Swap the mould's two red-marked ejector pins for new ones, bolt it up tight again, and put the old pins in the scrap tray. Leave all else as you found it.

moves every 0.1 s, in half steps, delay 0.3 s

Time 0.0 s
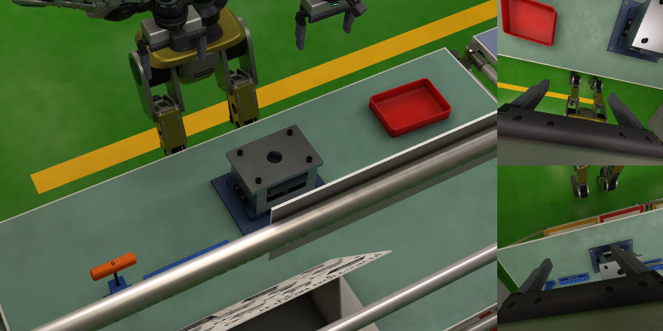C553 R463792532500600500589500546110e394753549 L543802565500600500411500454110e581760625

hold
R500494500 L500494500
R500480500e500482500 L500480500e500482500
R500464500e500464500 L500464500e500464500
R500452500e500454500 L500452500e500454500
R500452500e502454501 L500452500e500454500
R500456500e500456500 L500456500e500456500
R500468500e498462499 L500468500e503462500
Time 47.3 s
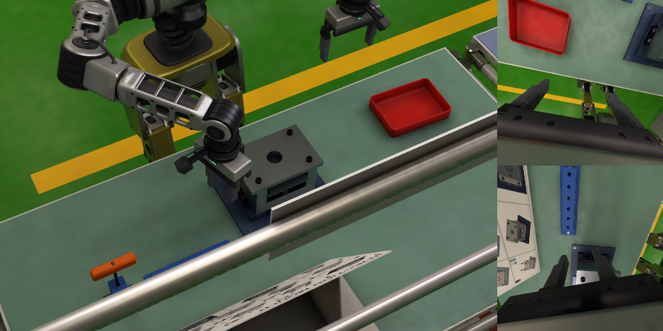C553 R491820475500600500433500575046e425760503 L557814568500600500411500454110e583763635

R524532518500544500500
R506522505501524498500
hold
hold
R500500500
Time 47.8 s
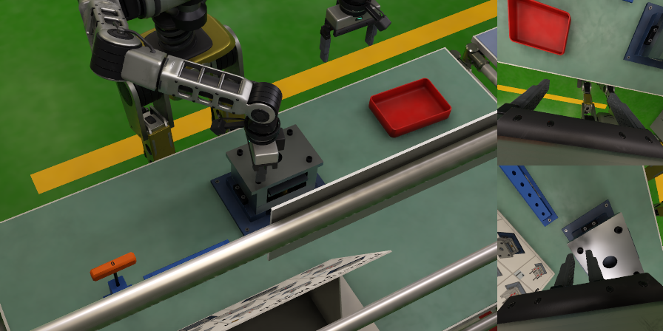C553 R507825487499600500486500599022e439759506 L557814568500600500411500454110e583763635

hold
hold
R498510499
R497520500
R497524500
R498520499498498499478
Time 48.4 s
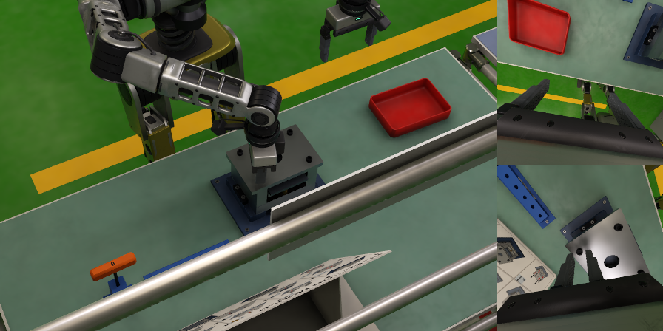C553 R507826487500600500489500599022e439759506 L557814568500600500411500454110e583763635

R500512497498486499500
R500506500500466500500
R500506500500430503500
R500506500500398503500
R500504500500384500500
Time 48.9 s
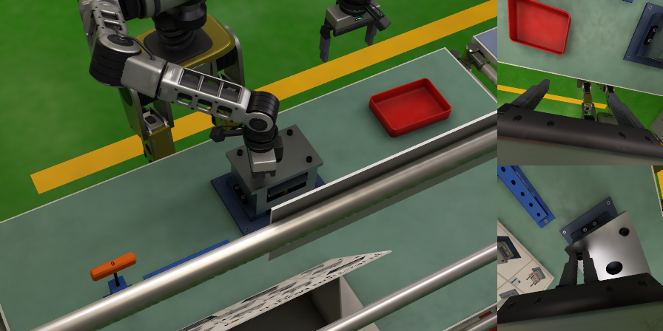C553 R507830487501600500482500598011e438761505 L557814568500600500411500454110e583763635

R500504500500382500500
R500504500500382500500
R500504500502380501500
R500504500502380501500e497510497
R500504500500380500500
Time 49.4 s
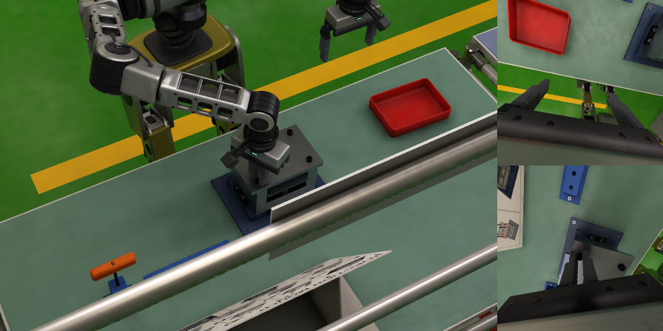C553 R507830487500600499410500544011e437765503 L557814568500600500411500454110e583763635

R500504500500382500500
R500504500500382500500
R500504500502380501500
R500504500502380501500
R500504500500382500500
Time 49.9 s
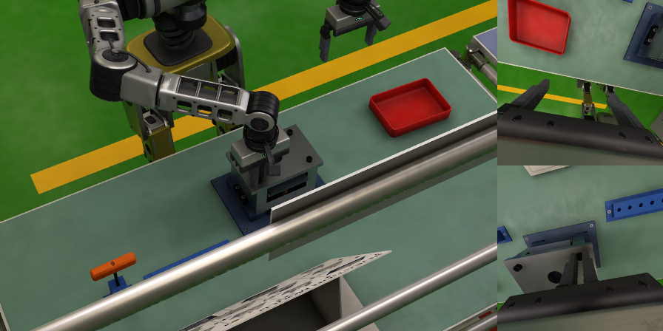C553 R507830487500600500419500442011e437768502 L557814568500600500411500454110e583763635

R500504500500382500500e497510497
R500504500500380500500
R500506500502380501500
R500506500502380501500
R500504500500382500500e498506499
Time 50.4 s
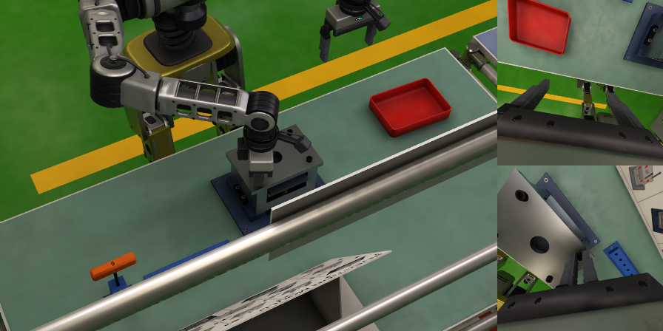C553 R507830487500600500513499401011e436771501 L557814568500600500411500454110e583763635

R500504500500382500500
R500504500500380500500
R500504500502380501500
R500504500502380501500
R500504500500382500500
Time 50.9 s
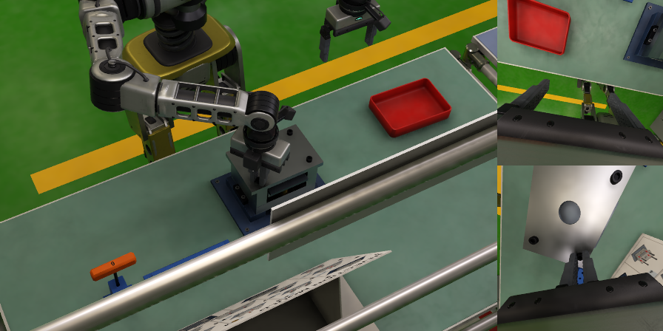C553 R507830487500600500593499464011e436773501 L557814568500600500411500454110e583763635

R500504500500382500500e498506499
R500504500500380500500
R500504500500388500500
R500504500500428500500
hold
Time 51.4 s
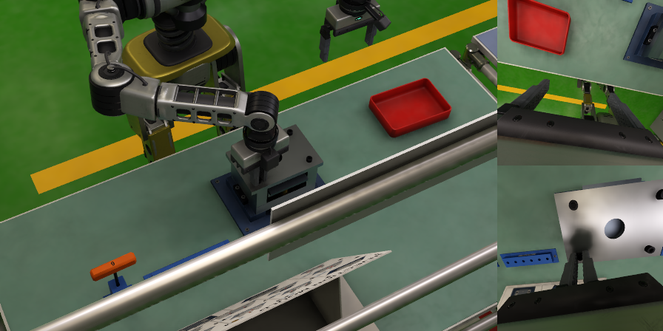C553 R507830487500600500576500565011e436776501 L557814568500600500411500454110e583763635

hold
hold
R500506500499514502511
R500506500499536502500
R500506500500570500500e502492501
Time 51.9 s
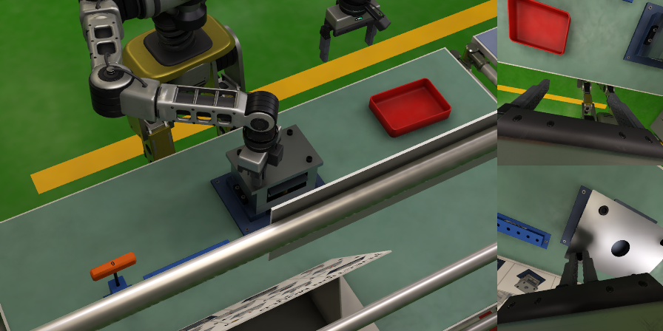C553 R507830487501600500542500591011e436777500 L557814568500600500411500454110e583763635

R500500500500600500500
R500498500500614500500
R500498500500616500500
R500500500500618500500
R500500500498618499500
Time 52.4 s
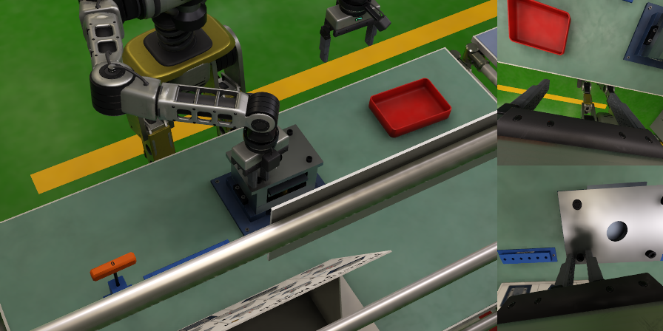C553 R507831487500600500585500553022e436775501 L557814568500600500411500454110e583763635

R500500500498618499500
R500500500500618500500e500486503
R500500500500618500500
R500500500500618500500
R500500500500616500500
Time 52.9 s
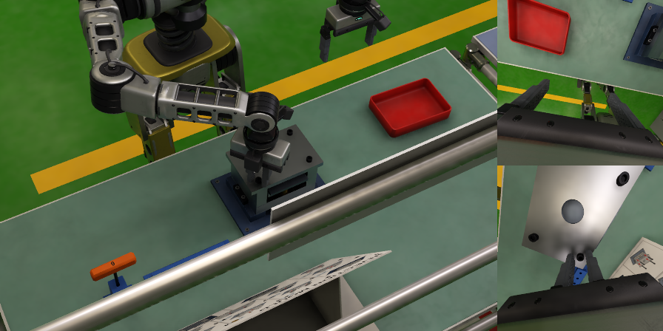C553 R507831487500600500587500450022e436774501 L557814568500600500411500454110e583763635

R500500500498616499500
R500500500498618499500
R500500500500618500500e502486504
R500500500500618500500
R500500500500618500500
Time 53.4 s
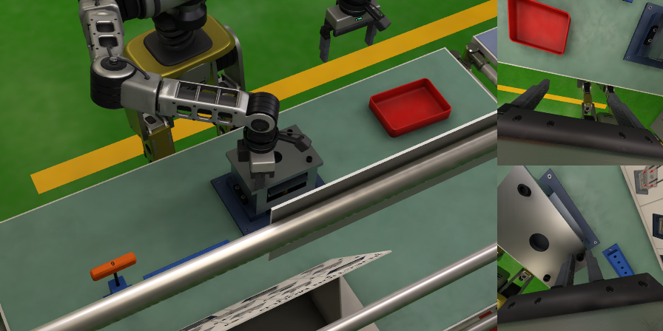C553 R507831487500600500498500400022e436772501 L557814568500600500411500454110e583763635

R500500500500618500500
R500500500500618500500
R500500500500618500500
R500500500500618500500e503482505
R500500500500618500500
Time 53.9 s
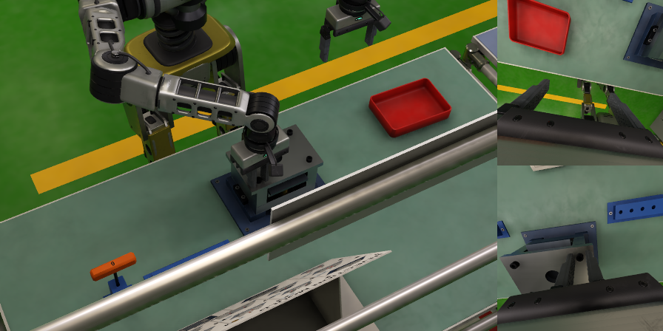C553 R507831487500600500411500455022e437769502 L557814568500600500411500454110e583763635

R500500500500616500500
R500500500500616500500
R500500500499618502500
R500500500500618500500
R500500500500610500500
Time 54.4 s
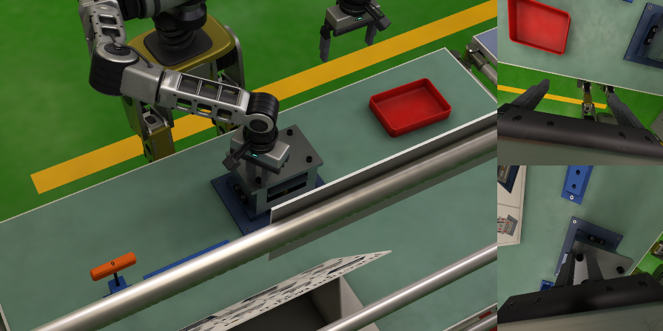C553 R507831487500600500418500557022e437765503 L557814568500600500411500454110e583762635

R500500500500570500500
R500500500500526500500
R500500500
hold
R500500500500498500478
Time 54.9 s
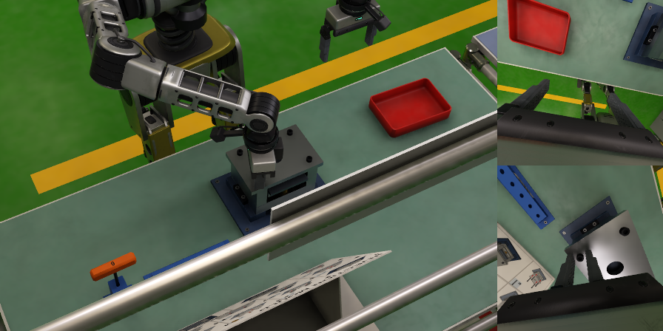C553 R507831487500600500489500599022e438762505 L557814568500600500411500454110e583763635

R500500500500484500500
R500500500500464500500
R500500500500430500500e500502500
R500500500500400500500
R500500500500386500500
R500500500500382500500
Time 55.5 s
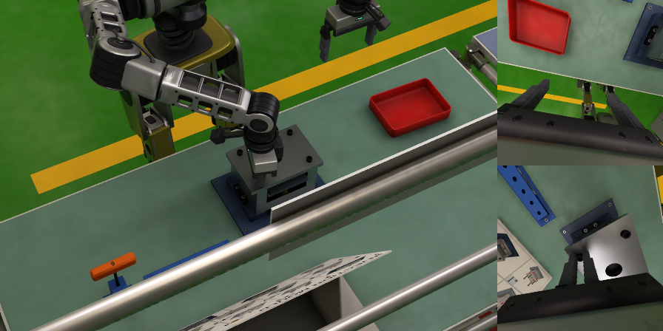C553 R507831487500600500477500597012e438763504 L557814568500600500411500454110e583763635

R500500500500382500500
R500500500500382500500
R500500500500382500500
R500500500500382500500
R500500500500382500500
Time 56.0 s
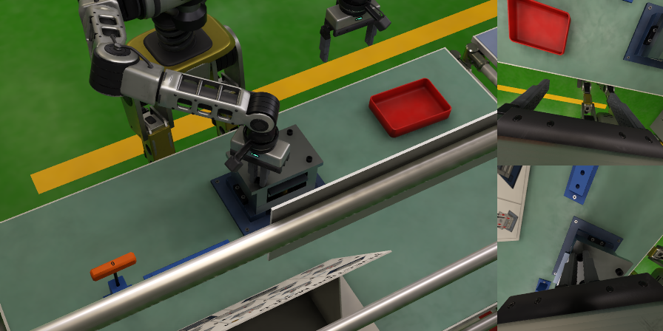C553 R507831487500600500406500533012e437766503 L557814568500600500411500454110e583763635

R500500500500382500500e500508497
R499500502500382500500
R499500502500382500500
R500500500502382501500
R500500500502382501500
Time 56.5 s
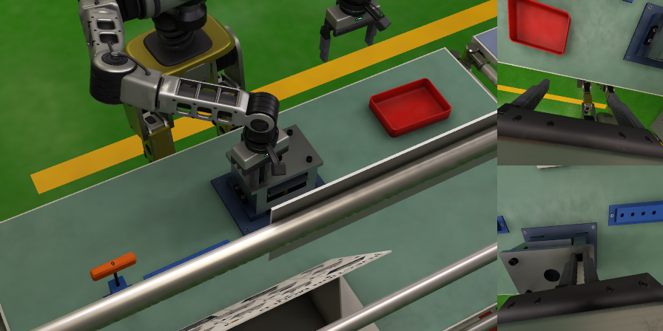C553 R507831487500600500427500432012e436769502 L557814568500600500411500454110e583763635

R500500500500382500500
R500500500500382500500e498506499
R500500500500382500500
R500500500500382500500
R500500500500382500500
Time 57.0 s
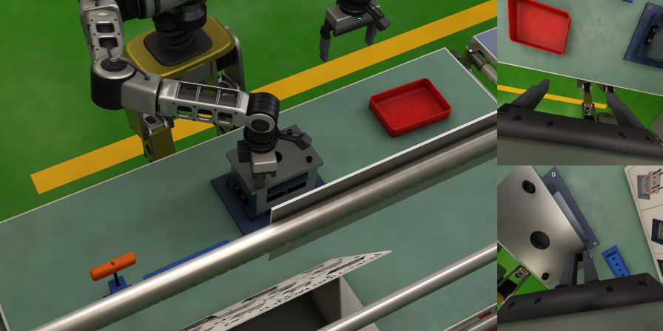C553 R507831487500600500515500401012e436773501 L557814568500600500411500454110e583763635

R500500500500382500500
R500500500500382500500e500500500
R500500500500382500500
R500500500500380500500
R500500500502380501500
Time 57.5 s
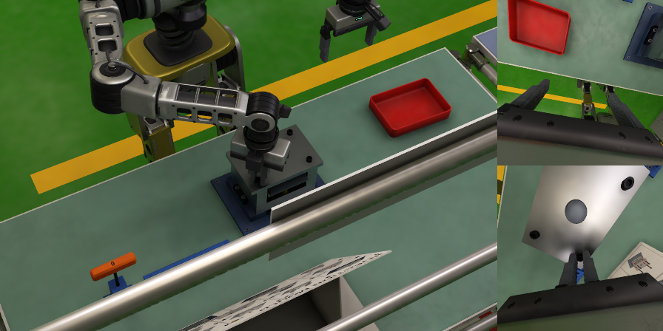C553 R507831487500600500597500477012e436775501 L557814568500600500411500454110e583763635

R500500500500382500500
R500500500500390500500
R500500500500430500500
R500500500500474500500
hold
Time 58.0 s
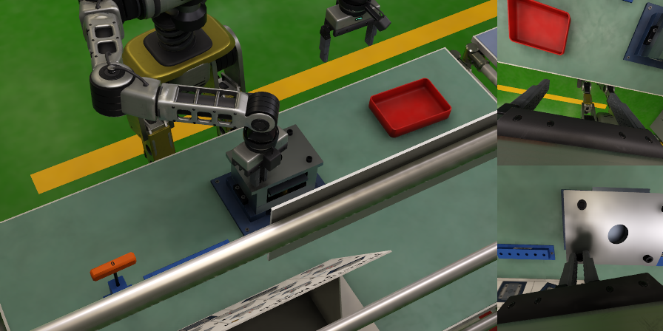C553 R507830487500600500566500575012e436776500 L557814568500600500411500454110e583763635

hold
R500500500500516500510
R500500500500536500500
R500500500500570500500
R500500500500600500500e502490501
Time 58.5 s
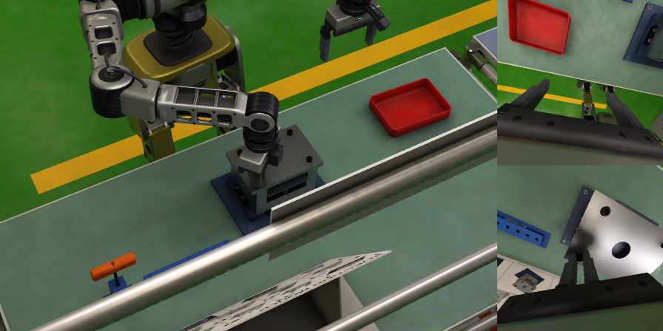C553 R507830487500600500540500592012e436777500 L557814568500600500411500454110e583763635

R500500500500614500500
R500500500500618500500
R500502500500618500500
R500500500500618500500
R500500500500618500500e500486503
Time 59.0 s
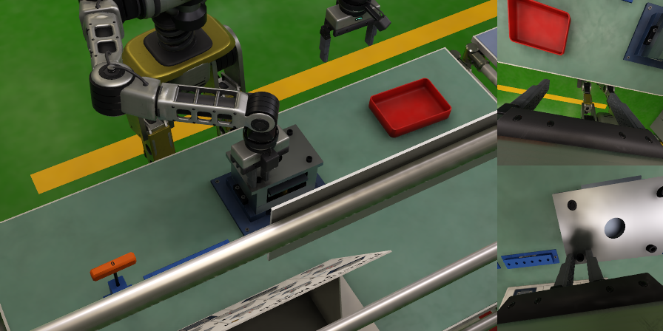C553 R507830487500600500589500546022e436775501 L557814568500600500411500454110e583763635

R500500500500618500500
R500500500500618500500
R500500500500620500500
R500500500498620499500
R500500500498618499500
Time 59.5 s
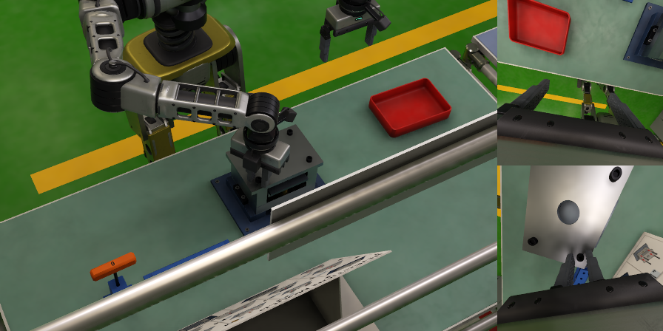C553 R507831487500600500582500443022e436773501 L557814568500600500411500454110e583763635

R500500500500618500500
R500500500500618500500e505486504
R500500500500618500500
R500500500500618500500
R500500500500618500500
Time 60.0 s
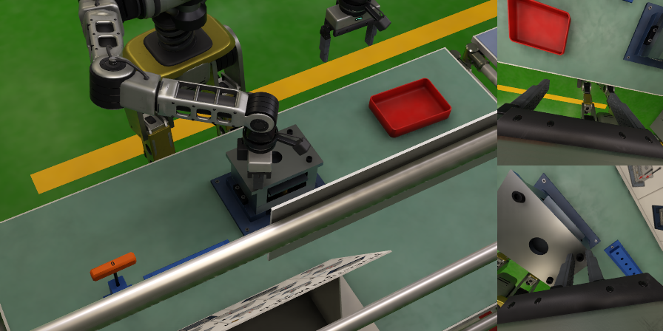C553 R507831487500600500488500401022e436772501 L557814568500600500411500454110e583763635

R500500500500618500500
R500500500500618500500e503482505
R500500500500618500500
R500500500500618500500
R500500500500618500500
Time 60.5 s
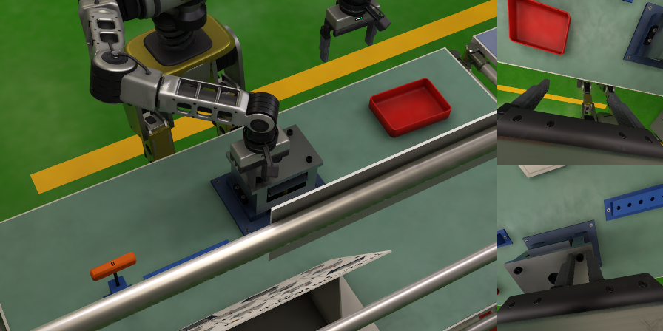C553 R507831487500600500407500464022e436769502 L557814568500600500411500454110e583763635

R500500500500618500500
R500500500500618500500
R500500500500618500500
R500500500500610500500
R500500500500570500500
